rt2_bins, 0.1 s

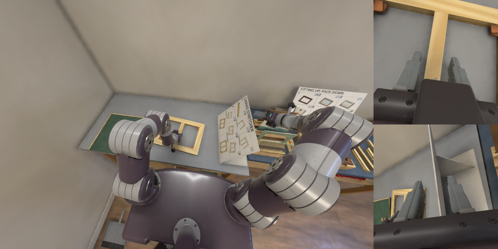R 529 -343 302, 67 40 -63, 5 -87 -50, 40. L 478 147 46, 70 -9 -70, -13 -99 0, 48. Base. Camera 13 9 882, 55 9 -83, 15 -99 0

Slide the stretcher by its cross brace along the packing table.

0 128 128 128 128 128 128 147 128 128 124 128 128 128 125 128 128 128
